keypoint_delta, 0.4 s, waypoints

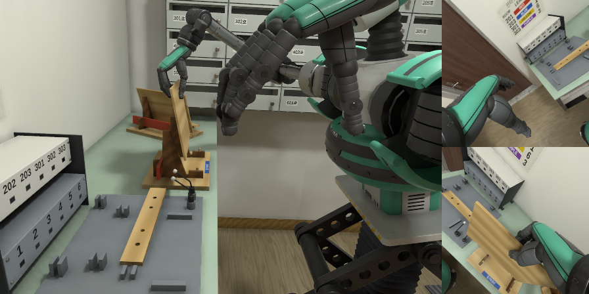R -118 157 898, 22 98 -2, -94 20 -26, 1, tips 16 39 124, 22 56 126, 5 53 126, -12 49 122, -28 51 109. L 71 68 286, 1 100 0, 100 -1 -1, 96, tips 15 12 123, 21 -106 124, 4 -106 125, -13 -107 122, -28 -104 102. Base. Camera 423, 2 32 95, 100 -5 0

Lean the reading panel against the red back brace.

R485548565497500499505498502t499518493i499489495m500495497r500498499l500500500 L501501500498500499498499501 B500500500
